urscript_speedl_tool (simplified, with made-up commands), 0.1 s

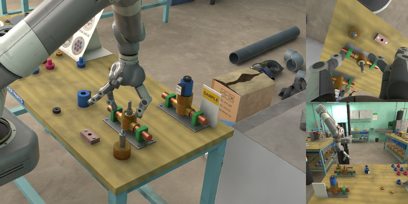R -35 780 1221, 0 100 0, -92 0 40, 68, tips 0 -46 176, 30 118 163, 0 44 178, -30 115 165. Camera 932, 4 52 85, 100 -7 0

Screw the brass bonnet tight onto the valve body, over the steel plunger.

speedl(in_tool([0.156, -0.015, 0.034, 0.00, 0.03, -1.47]), a=5)
rq_move(138)
set_thumb([0.000, 0.000, 0.000])
set_index([0.000, 0.000, 0.000])
set_middle([0.000, 0.000, 0.000])
set_ring([0.000, 0.009, -0.007])
